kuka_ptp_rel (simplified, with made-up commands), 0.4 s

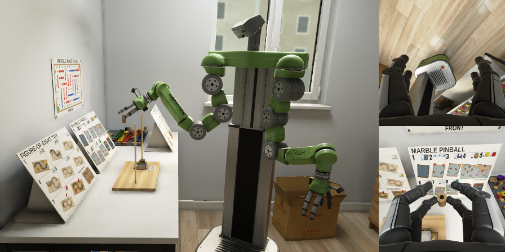R joints 65 -24 62 104 37 -106 121, 295 -631 1061, 39 -72 -57, -88 -48 1, 35, tips 18 -26 147, 18 26 146, -18 16 149, -18 -17 149. L joints 50 -26 26 111 123 144 -131, 246 397 751, 0 0 -100, 91 -41 0, 126, tips 18 74 147, 18 -74 147, -18 -74 147, -18 74 147. Torso joints 661. Base. Camera 1482 398 1350, -87 -45 -22, -47 88 4

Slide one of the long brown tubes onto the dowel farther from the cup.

R: PTP_REL {A1 -6.95, A2 -2.33, A3 4.78, A4 1.72, A5 11.00, A6 -6.84, A7 -0.87}
R: GRIP(35.5)
L: PTP_REL {A1 -0.02, A2 0.26, A3 -0.68, A4 -0.01, A5 0.70, A6 -0.92, A7 0.73}
SET_torso({t1 2.9})
